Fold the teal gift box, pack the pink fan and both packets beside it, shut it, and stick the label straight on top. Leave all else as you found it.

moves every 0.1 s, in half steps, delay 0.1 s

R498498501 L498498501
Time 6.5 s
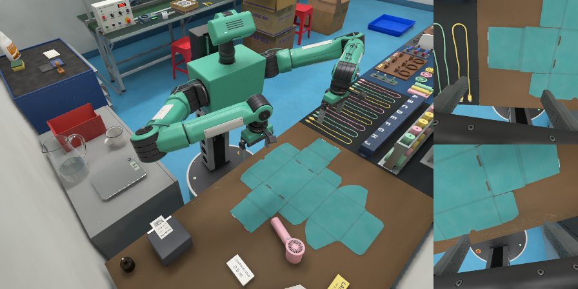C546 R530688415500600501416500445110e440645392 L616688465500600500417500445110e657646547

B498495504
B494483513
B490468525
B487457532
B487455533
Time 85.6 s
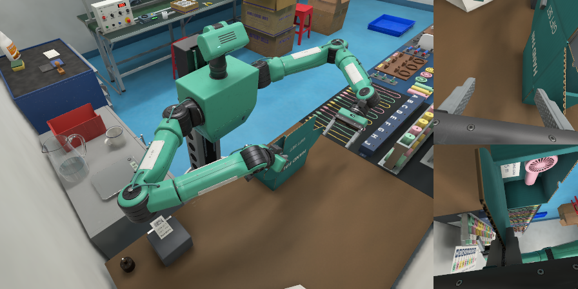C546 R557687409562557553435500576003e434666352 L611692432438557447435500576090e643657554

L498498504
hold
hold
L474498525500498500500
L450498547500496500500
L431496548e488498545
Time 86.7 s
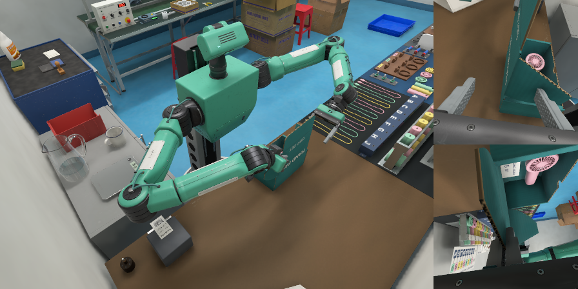C546 R557687408561557554434500575003e434667352 L591692439439557446434500575084e641656559

L463498465500510500500e509484440
R500498503499500498524 L485500486500504500465e503494473
R500496500499498498500 L496500501e500500490
R493490490500496500540 L498500501498500501465
R476476458500496500522 L496500498
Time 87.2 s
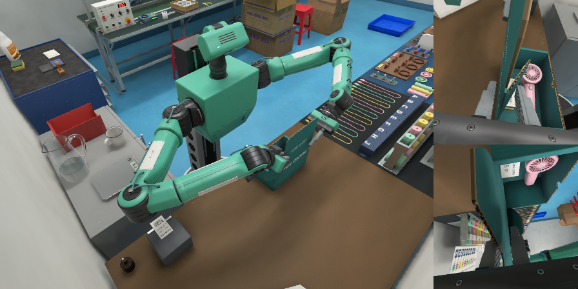C546 R557687408562557554434500575026e434667352 L583692432436558450439500579028e643652548

R459462426500498500525 L496502498
R460462411
R476476409500500500519e473498507
R504502412
R526526421500500500503
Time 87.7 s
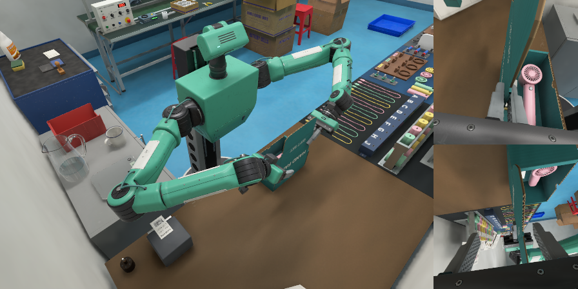C546 R550680390561557555433500574087e425668354 L582692431435557449439500579006e643653548

R525556456
R511572495
R483554531
R460522555
R460504572
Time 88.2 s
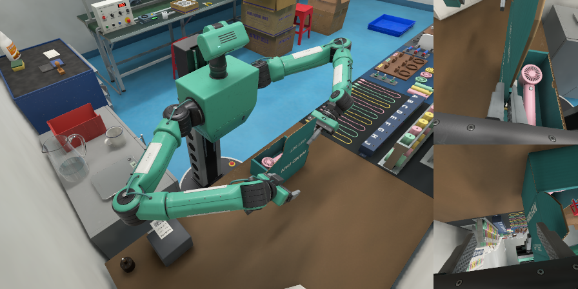C546 R553692382561557555433500574090e426673354 L583692431435557450439500579006e643653547

R476500580e483492504
R504500583e517488496
R529500577500498500494e547488487
R550498565500492500500e577494481
R557498553500488500472e585496482 L498502501502498499524
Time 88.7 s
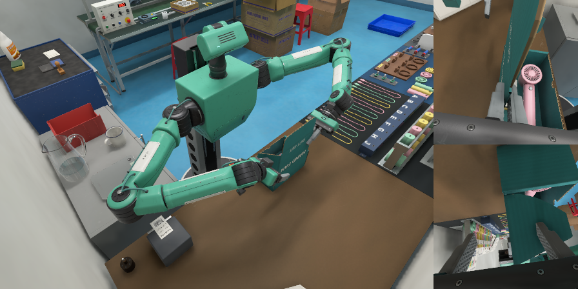C546 R550693402561557555433500574084e425671354 L582692431435557450439500579006e643653547

R539500531500490500500 L497500500502494499500
R516500513500496500465 L498498501502490499540
R501498504 L499492506500490500531
R498500504499502498465 L505492514500492500530
R502502503 L520488532505494494500
